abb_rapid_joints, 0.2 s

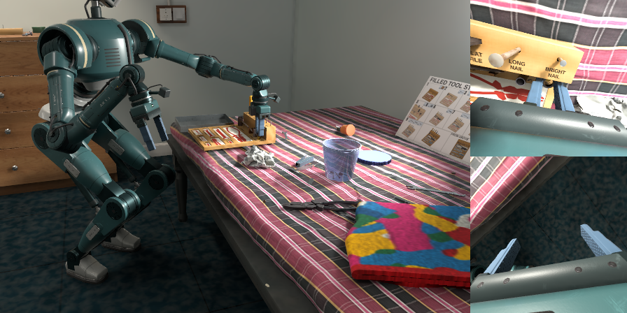R joints 22 31 -2 119 35 -115 4, 454 -316 178, 34 0 -94, 22 -97 8, 110. L joints 64 30 -67 55 67 -84 62, 587 273 56, 0 -1 -100, 64 -77 1, 20. Torso joints 201. Base. Camera 1107 -1369 575, -34 88 -34, 93 36 0
T_ROB_R: MoveAbsJ [21.7,31.1,-1.9,118.5,34.8,-114.8,4.2], vmax, fine, tool0;
T_ROB_R: g_MoveTo 110.0;
T_ROB_L: MoveAbsJ [64.1,30.0,-67.3,55.1,67.2,-84.0,61.7], vmax, fine, tool0;
T_ROB_L: g_MoveTo 20.5;
Set_torso [201.2];
Set_base [0.0,0.0,0.0];

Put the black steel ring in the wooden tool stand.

T_ROB_L: MoveAbsJ [63.9,29.9,-67.4,54.8,67.1,-83.7,61.1], vmax, fine, tool0;
T_ROB_L: g_MoveTo 0.5;
Set_base [-0.1,0.0,0.0];
